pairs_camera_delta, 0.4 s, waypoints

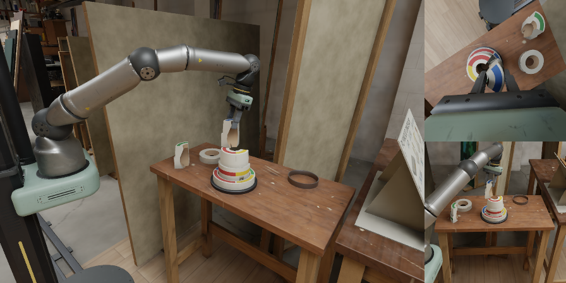R 75 -69 927, -26 91 31, -39 -40 83, 38. Base. Camera 502, 0 -93 -36

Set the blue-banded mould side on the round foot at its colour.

position x=-13 y=+70 z=+22 rotation rx=+0.3 ry=-10.2 rz=-3.6 grip=-10 | base forward=+0 left=+0 turn_left=+0.0
